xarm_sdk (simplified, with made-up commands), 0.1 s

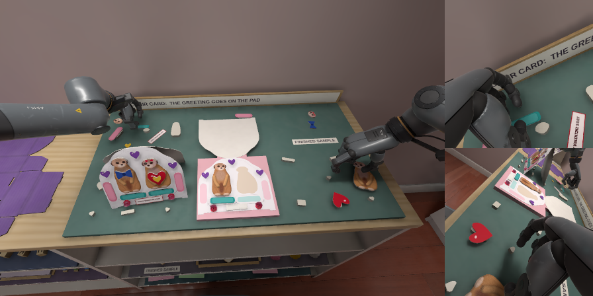R 456 -350 56, -6 0 -100, 11 99 -1, 37, tips 17 10 114, 27 83 115, 6 44 75, -13 40 66. L 661 281 41, -1 -23 -97, -99 -14 4, 10, tips 18 -28 108, 26 -65 109, 6 -44 75, -13 -40 67. Base. Camera 127 0 554, 63 0 -78, -1 -100 0
right.set_servo_cartesian([455.9, -350.1, 56.0, -179.7, -3.5, 173.8])
right.set_gripper_position(331)
right.move_thumb(17.2, 9.6, 113.9)
right.move_index(27.1, 83.0, 115.1)
right.move_middle(5.6, 43.9, 74.7)
right.move_ring(-13.1, 40.0, 66.2)
left.set_servo_cartesian([661.1, 280.6, 40.7, 177.6, -12.8, -81.6])
left.set_gripper_position(90)
left.move_thumb(17.6, -27.5, 107.8)
left.move_index(25.6, -64.7, 109.0)
left.move_middle(5.6, -43.6, 75.0)
left.move_ring(-13.1, -40.2, 66.6)
base.move(0.0, 0.0, 0.0)

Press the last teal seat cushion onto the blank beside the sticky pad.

right.set_servo_cartesian([446.6, -391.7, 49.9, -181.2, -0.8, 162.9])
right.set_gripper_position(335)
right.move_thumb(17.3, 9.3, 114.3)
right.move_index(26.8, 83.4, 115.4)
right.move_middle(5.6, 43.9, 74.8)
right.move_ring(-13.3, 39.9, 66.3)
left.set_servo_cartesian([663.3, 285.4, 30.6, 176.5, -13.1, -76.8])
left.set_gripper_position(93)
left.move_thumb(17.7, -27.3, 107.9)
left.move_index(25.5, -65.2, 109.3)
left.move_middle(5.6, -43.6, 75.2)
left.move_ring(-13.1, -40.2, 66.7)
